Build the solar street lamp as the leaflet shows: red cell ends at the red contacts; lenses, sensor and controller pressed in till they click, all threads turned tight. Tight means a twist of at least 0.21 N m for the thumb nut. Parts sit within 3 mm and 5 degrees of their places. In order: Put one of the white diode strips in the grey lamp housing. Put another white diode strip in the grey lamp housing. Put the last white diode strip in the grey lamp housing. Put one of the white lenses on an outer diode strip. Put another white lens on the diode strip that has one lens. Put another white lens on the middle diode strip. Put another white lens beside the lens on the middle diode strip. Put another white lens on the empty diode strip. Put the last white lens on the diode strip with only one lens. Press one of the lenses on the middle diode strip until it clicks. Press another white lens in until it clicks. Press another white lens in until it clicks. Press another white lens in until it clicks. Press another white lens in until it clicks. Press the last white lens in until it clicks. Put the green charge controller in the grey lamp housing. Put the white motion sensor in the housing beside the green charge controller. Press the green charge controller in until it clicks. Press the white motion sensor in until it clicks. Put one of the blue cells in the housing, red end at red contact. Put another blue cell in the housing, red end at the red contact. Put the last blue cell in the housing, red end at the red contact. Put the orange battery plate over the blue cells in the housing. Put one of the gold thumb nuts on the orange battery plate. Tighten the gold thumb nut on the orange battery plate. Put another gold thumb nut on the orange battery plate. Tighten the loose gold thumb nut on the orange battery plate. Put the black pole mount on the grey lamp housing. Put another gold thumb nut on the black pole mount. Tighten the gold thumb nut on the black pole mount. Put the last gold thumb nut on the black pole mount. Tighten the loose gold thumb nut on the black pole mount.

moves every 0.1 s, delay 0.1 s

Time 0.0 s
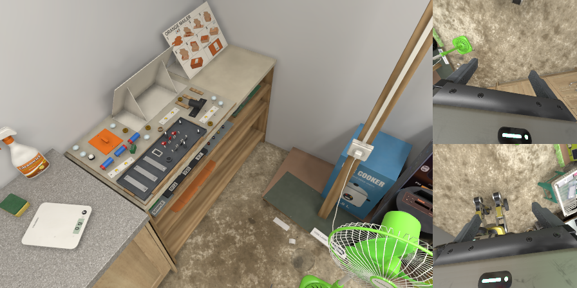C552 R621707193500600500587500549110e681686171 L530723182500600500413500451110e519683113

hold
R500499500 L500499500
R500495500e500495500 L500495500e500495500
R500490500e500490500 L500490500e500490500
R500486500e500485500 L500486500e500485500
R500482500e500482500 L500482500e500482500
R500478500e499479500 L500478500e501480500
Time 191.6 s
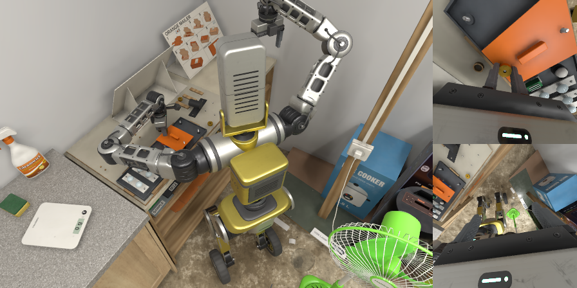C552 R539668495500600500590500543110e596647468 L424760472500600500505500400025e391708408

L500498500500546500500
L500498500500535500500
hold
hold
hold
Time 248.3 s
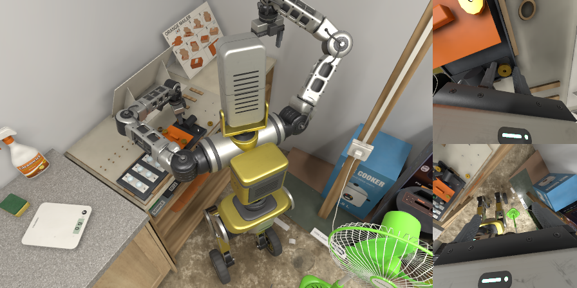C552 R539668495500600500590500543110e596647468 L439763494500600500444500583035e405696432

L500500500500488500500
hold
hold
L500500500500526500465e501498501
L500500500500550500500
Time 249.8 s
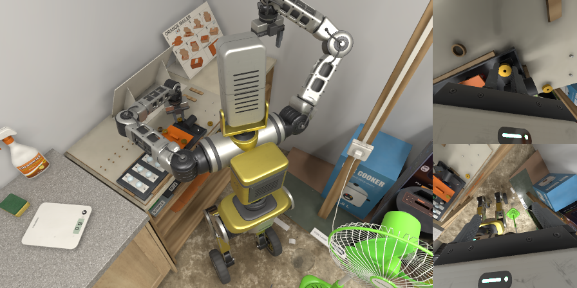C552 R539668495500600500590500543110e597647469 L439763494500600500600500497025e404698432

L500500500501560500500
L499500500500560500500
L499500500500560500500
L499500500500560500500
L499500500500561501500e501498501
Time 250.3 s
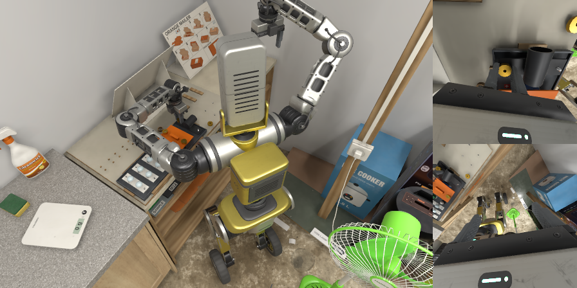C552 R539668495500600500590500543110e597647469 L439763494500600500551500414025e404700432

L499500500501561501500
L499500500500560500500
L499500500500560500500
L499500500501560500500
L499500500501560500500
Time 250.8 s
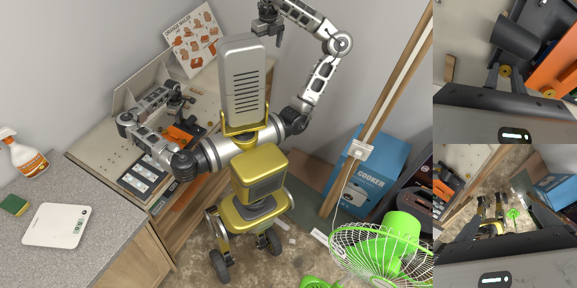C552 R539668495500600500590500543110e597647468 L439763494500600500444500417025e404700432

L499500501501560500500
L499500501501561500500e500499500
L499500501501561500500
L500500501501556500500
L500500501501535500500
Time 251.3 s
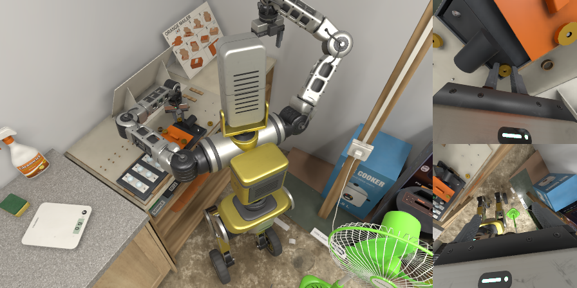C552 R539668495500600500590500543110e596647468 L439763494500600500403500523025e404701432

L500500501501513500500
hold
hold
L500500501500475500510
L500500501500450500508
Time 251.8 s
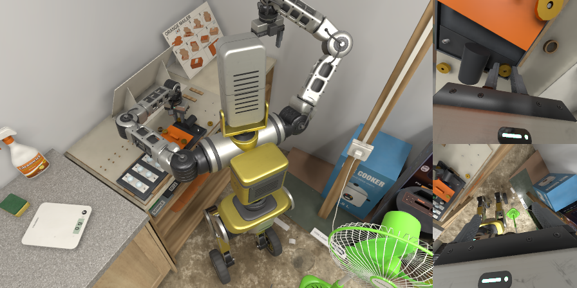C552 R539668495500600500590500543110e596647468 L439763494500600500405500530025e404701432

L500500500500440500500e500497500
L500500499501440500500
L500500500501440500500
L500501500500440499500
L500500500500440499500
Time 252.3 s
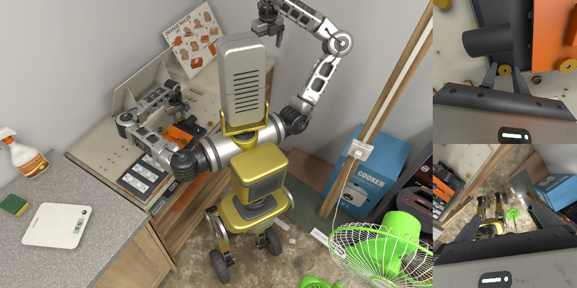C552 R539668495500600500590500543110e597647469 L439763495500600501430500428033e404700431

L500500499500440500500e501496501
L500500500500439500500
L500500500500439499500
L500500500500440499500
L500500500500440500500
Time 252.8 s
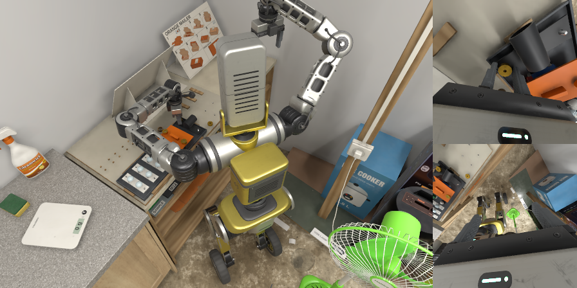C552 R539668495500600500590500543110e597647469 L439763494500600501535501406033e404699431

L500499500500440500500
L500500500500440500500e501497501
L500500500500440499500
L500500500500440499500
L500500500500439500500
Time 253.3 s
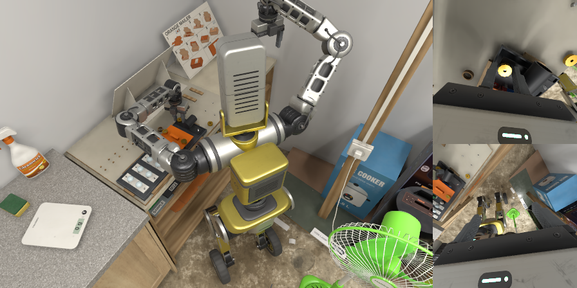C552 R539668495500600500590500543110e596648468 L439763494500600501599500490033e404699431

L500500500500439500500
L500500500500440500500e501496501
L500500500500440499500
L500500500500440499500
L500500500499440500500
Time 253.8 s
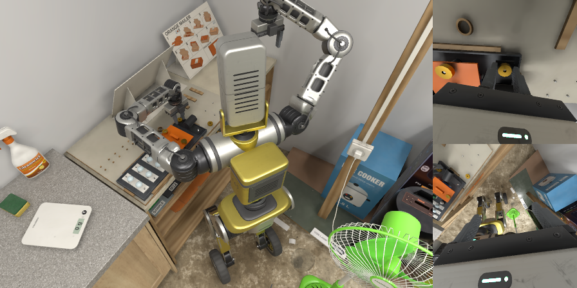C552 R539668495500600500590500543110e597647469 L439763494500600501552499585033e404698431

L500500500499440500500
L500500500500440500500e500495499
L500500500500440500500
L500499500500444500500
L500500500500464500500
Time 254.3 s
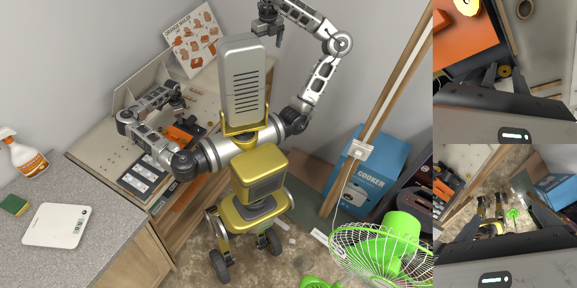C552 R539668495500600500590500543110e596648468 L439763494500600500439500579033e405696432

hold
L500500500500498500500
hold
hold
L500500500500525500467
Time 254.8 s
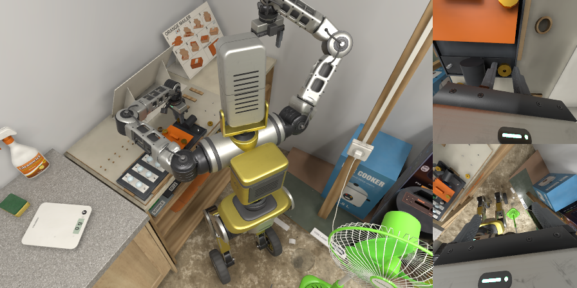C552 R539668495500600500590500543110e596647468 L439763494500600500430499571033e405696432

L500500500500550500500
L500501500500560500500
L500501500500560500500
L500501500500560500500e500500500
L500501500500560500500
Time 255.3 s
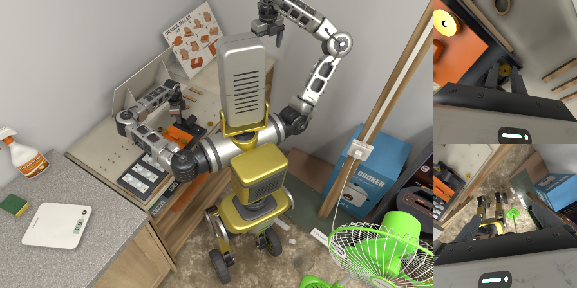C552 R539668495500600500590500543110e597647468 L439763494500600500525500597025e404697432

L500501500500561500500
L500501500500561500500
L500501500501560500500
L500501500501560500500
L500501500500560501500
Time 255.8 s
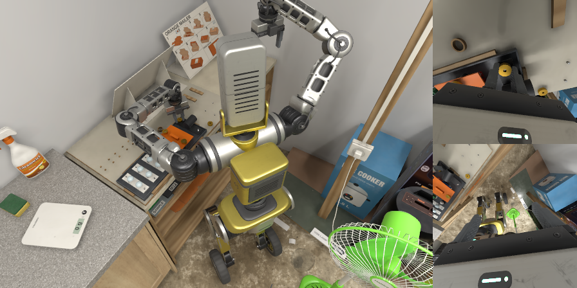C552 R539668495500600500590500543110e597647469 L439763494500600500598500520025e404699432

L500501500500560501500
L500501500501561500500e500498500
L500501500500561500500
L500501500500560501500
L500501500501560500500
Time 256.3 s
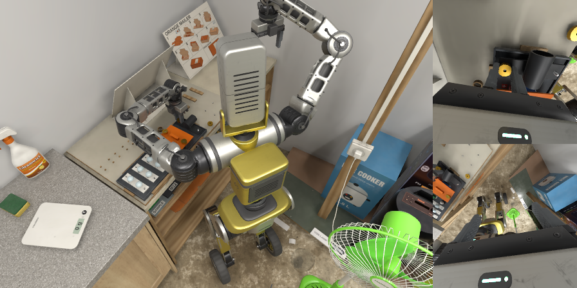C552 R539668495500600500590500543110e596648468 L439763494500600500560500420025e404699432

L500501500501561500500
L500501500500561500500
L500501500500560500500
L500501500501560500500
L500501500501560500500
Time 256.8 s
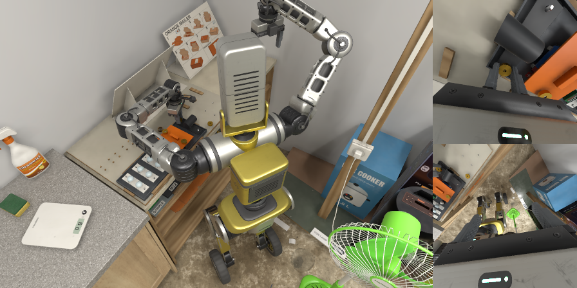C552 R539668495500600500590500543110e596648468 L439763494500600500454500411025e404700432

L500501500501560500500e500498500
L500501500501561500500
L500501500501561500500
L500501500500560500500
L500501500500556500500
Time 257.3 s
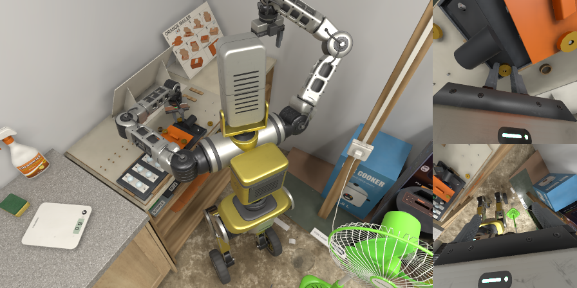C552 R539668495500600500590500543110e596648468 L439763494500600500400500503025e404700432

L500501500501536500500
hold
L500500500500502500500
hold
hold
L500500500500475500510
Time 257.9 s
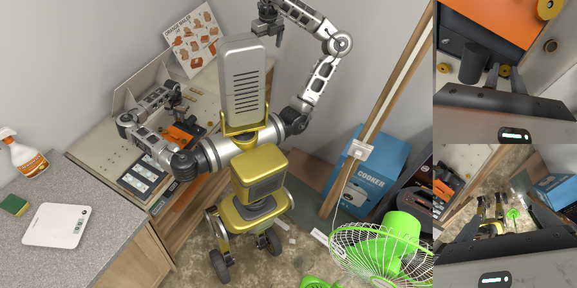C552 R539668495500600500590500543110e596648468 L439763494500600500406500534025e404701431

L500500500500450500508
L500500500500440500500
L500500500500440500500e501496501
L500500500500440500500
L500500500500440500500
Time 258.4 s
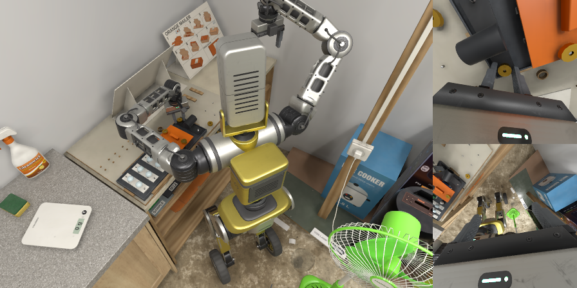C552 R539668495500600500590500543110e596648468 L439763494500600500422500437033e404700432

L500500500500439499500
L500500501500439499500
L500500500500440500500
L500500500500440500500
L500500500500440500500e501496501
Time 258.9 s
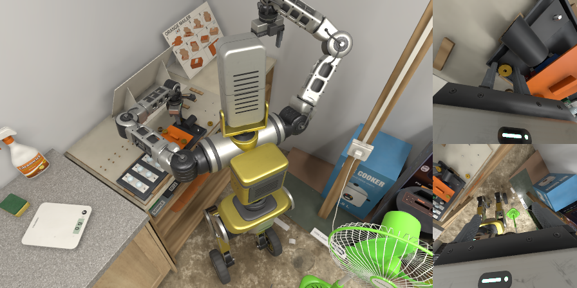C552 R539668495500600500590500543110e596648468 L439763494500600500512500401033e404700432

L500500500500440500500
L500500500500440500500
L500500500500440500500
L499500500500439499500
L500500500500439500500
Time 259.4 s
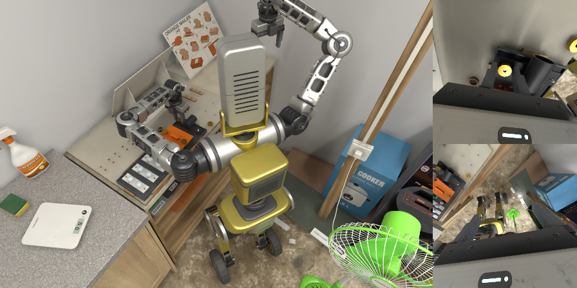C552 R539668495500600500590500543110e596648468 L439763494500600500595500468033e404699432

L500500500500440500500e501496501
L500500500500440500500
L500500500500440500500
L500501500500440500500
L500500500500440500500
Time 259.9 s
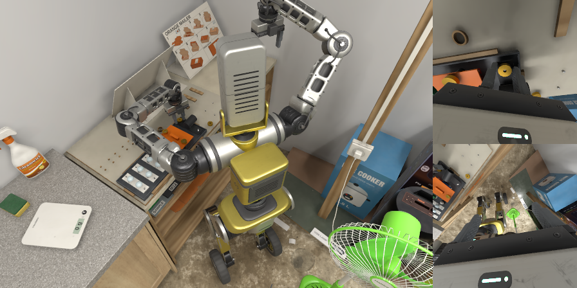C552 R539668495500600500590500543110e596647468 L439763494500600500570500572033e404698432

L500500500500440500500
L500500500500440499500e501495501
L500500500500440499500
L500499500500439500500
L500500500500443500500
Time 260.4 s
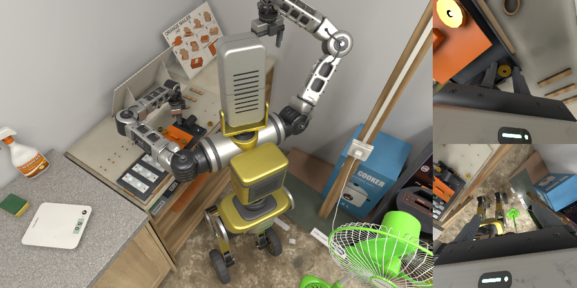C552 R539668495500600500590500543110e597647469 L439763494500600501466500594033e404696432

L500500500500465500500
L500500500500487500500
hold
hold
L500500500500526500467
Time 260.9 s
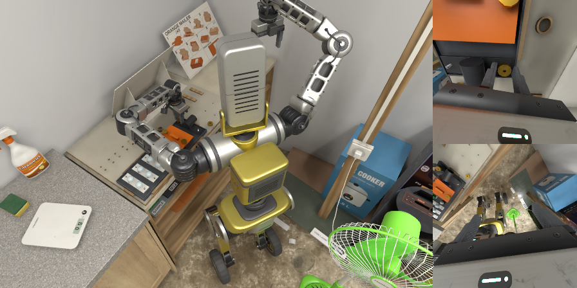C552 R539668495500600500590500543110e597647469 L439763495500600501429499571033e405696432

L500500500500551500500
L500501500500559500500
L500500500500560500500
L500500500500561500500
L500501500500560501500
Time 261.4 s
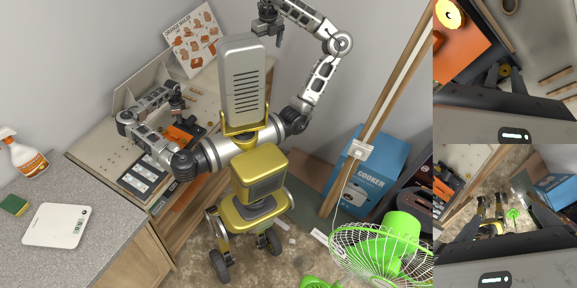C552 R539668495500600500590500543110e597647469 L439763494500600500514499599027e404698432

L500501500500560501500e501499501
L500501500500560500500
L500501500500560500500
L500501500500561500500
L500501500500561500500
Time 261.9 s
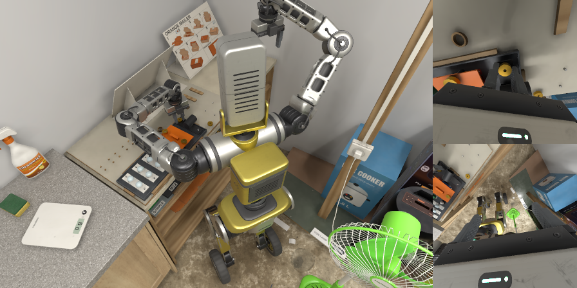C552 R539668495500600500590500543110e597647469 L439763494500600500595500531026e404699432

L500501500500560500500
L500501500500560500500
L500501500501560500500
L500501500501560500500e500498500
L500501500500561501500
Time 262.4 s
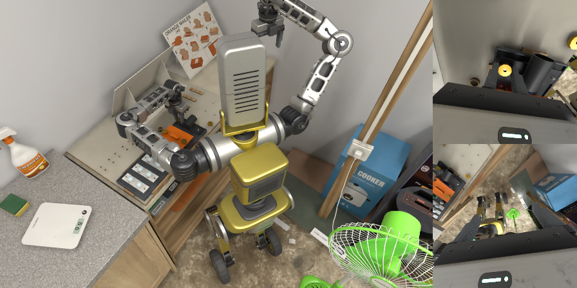C552 R539668495500600500590500543110e597647469 L439763494501600501569500428026e404699431

L500501500500561501500
L500500500500560500500
L500500500500560500500
L500500500501561500500
L500501500501561500500
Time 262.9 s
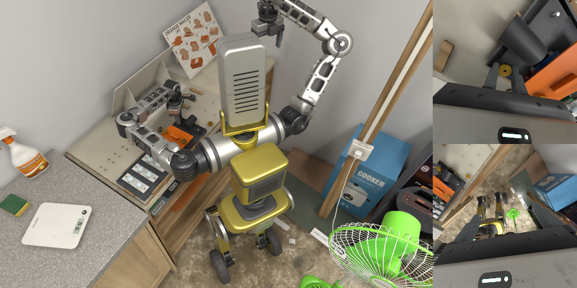C552 R539668495500600500590500543110e597647469 L439763494500600500464500407026e404700432

L500500500500560500500
L500501500500560500500
L500501500500560500500
L500500500500560500500e501498501
L500500500501556500500
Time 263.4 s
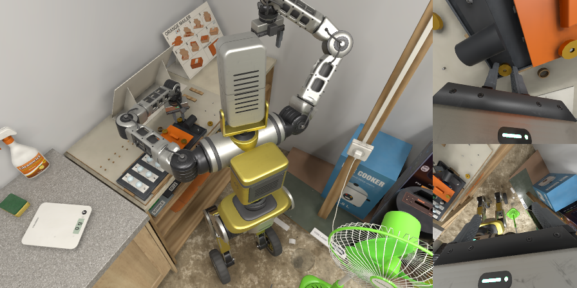C552 R539668495500600500590500543110e597647469 L439763495500600500400500503026e404701432

L500500500501536500500
hold
hold
hold
L500500500500475500510
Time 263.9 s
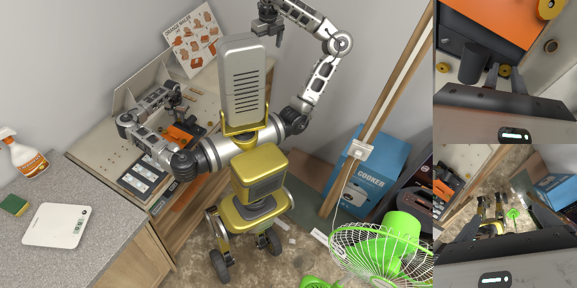C552 R539668495500600500590500543110e597647469 L439763495500600501406500534026e404701431

L500500500500450500506
L500500500499441500500
L500500500499440500500
L500500500500440500500e501496501
L500500500501440500500
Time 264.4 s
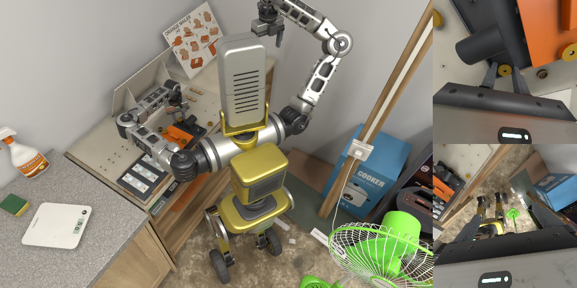C552 R539668495500600500590500543110e597647469 L439763494500600500416500446032e404700432

L500500500500440500500
L500500500500440499500
L500500500500439499500
L500500500500439500500
L500500500500440500500
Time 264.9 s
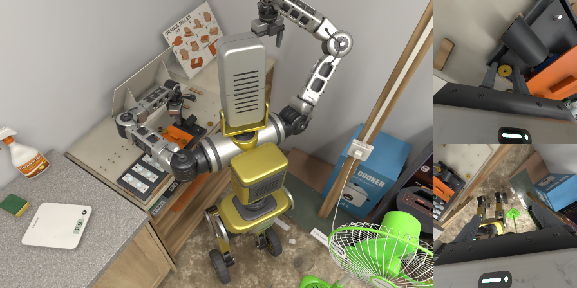C552 R539668495500600500590500543110e597647468 L439763495500600500524500403032e404700432

L500500500500440500500e501496501
L500500500500440500500
L500500500500440500500
L500500500500440500500
L500500500500440500500
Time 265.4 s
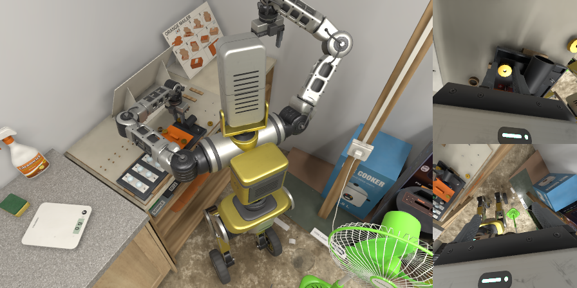C552 R539668495500600500590500543110e596647468 L439763494500600500595500468032e404699432

L500500500500440500500
L500500500500439500500e499496498
L500500500500439500500
L500500500500440500500
L500500500500440500500
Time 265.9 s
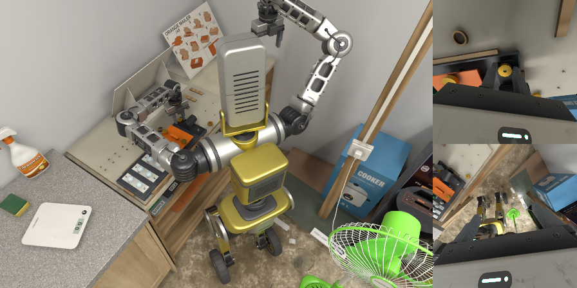C552 R539668495500600500590500543110e596647468 L439763495500600500570500572032e404698432

L500500500500440500500
L500500500500440500500e500495499
L500500500500440500500
L500500500500440500500
L500500500500444499500
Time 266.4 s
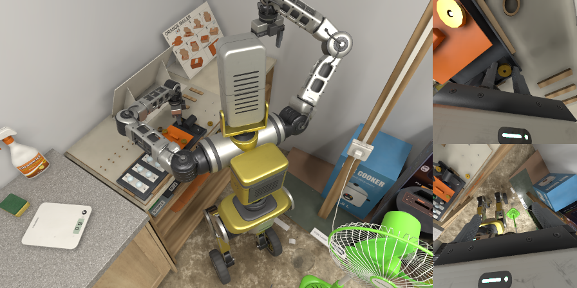C552 R539668495500600500590500543110e596648468 L439763495500600500466500594032e405697432

L500500500500464499500
L500500500500487500500
hold
hold
L500500500500525500468
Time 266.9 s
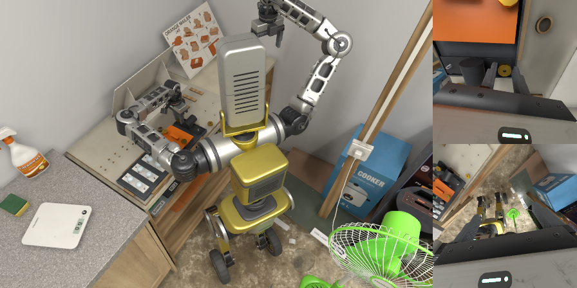C552 R539668495500600500590500543110e596648468 L439763495500600500430500571032e405696432

L500500500500550500500
L500500500500559500500
L500500500500560500500
L500500500500560500500
L500500500501560500500e499499499
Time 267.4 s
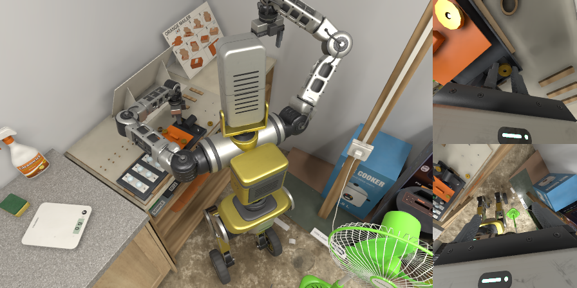C552 R539668495500600500590500543110e596648468 L439763494500600500514500599027e404698432

L500500500501561500500
L500500500501561500500
L500500500501560500500
L500500500501560500500
L500500500501560500500
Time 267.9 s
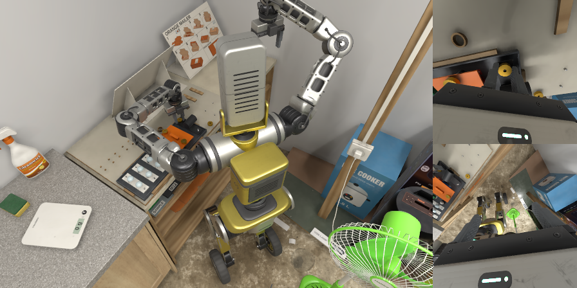C552 R539668495500600500590500543110e597647469 L439764494500600500595500531027e404699432

L500500500500560500500
L500500500500561500500
L500500500500561500500e501498501
L500500500500560500500
L500500500500560500500
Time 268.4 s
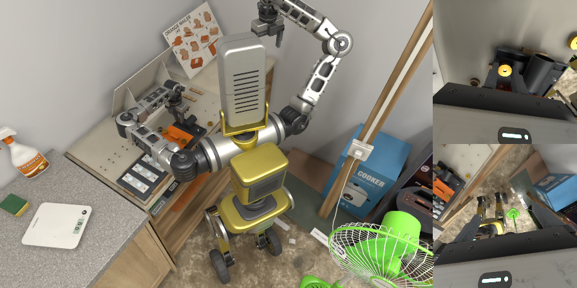C552 R539668495500600500590500543110e596648468 L439764494500600500569500427027e404699432

L500500500501560500500
L500500500501561500500
L500500500501561501500
L500500500501560501500
L500500500500560500500
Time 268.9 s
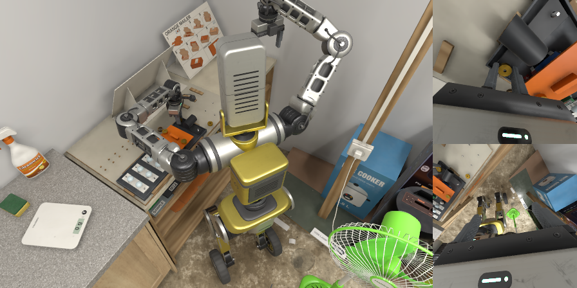C552 R539668495500600500590500543110e596648468 L439764494500600500464500407027e404700432

L500500500500560500500e500499500
L500500500500560500500
L500500500500561500500
L500500500500561500500
L500500500500556500500
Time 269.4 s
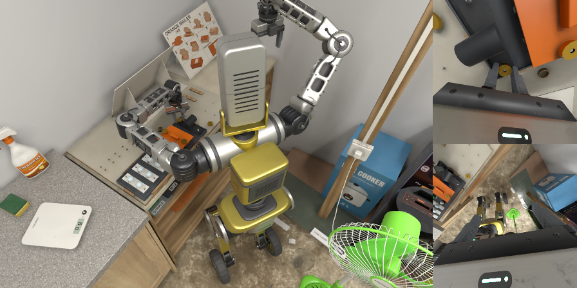C552 R539668495500600500590500543110e597647469 L439764494500600500400500492027e404701432

L500500500500535500500
L500500500500513500500
hold
hold
L500500500500475500510
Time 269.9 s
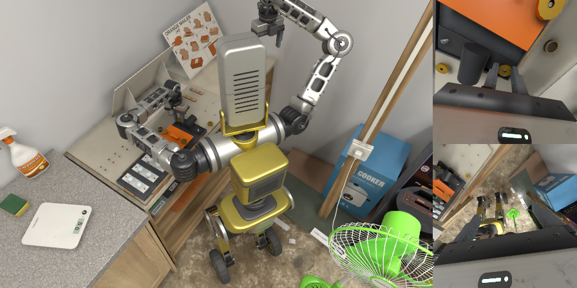C552 R539668495500600500590500543110e597647469 L439764494500600500406500534027e404701432

L500500500500450500506e501496501
L500500500500440500500
L500500500500440500500
L500500500500440500500
L500500500500440500500
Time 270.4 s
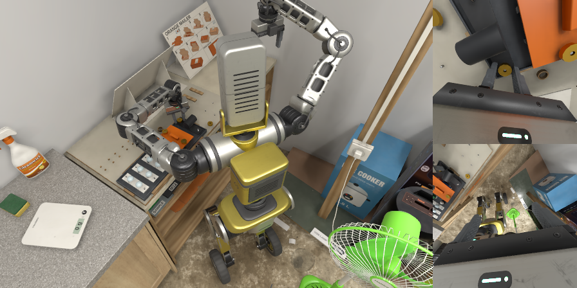C552 R539668495500600500590500543110e597647469 L439764494500600500416500446033e404700432

L500500500500440499500
L500500500500440499500
L500500500500439500500e501496501
L500500500500439500500
L500500500500440500500
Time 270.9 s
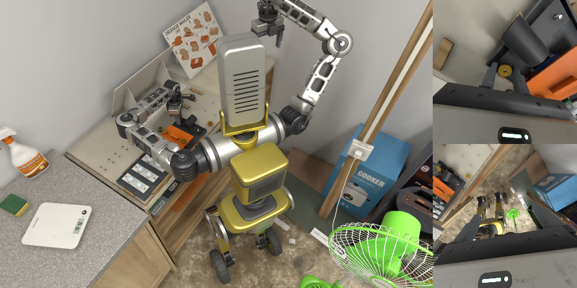C552 R539668495500600500590500543110e597647469 L439764495500600500513500401033e404699432

L500500499500440500500
L500500500500440500500
L500500500500440500500
L500500500500440500500e501496501
L500500500500440500500
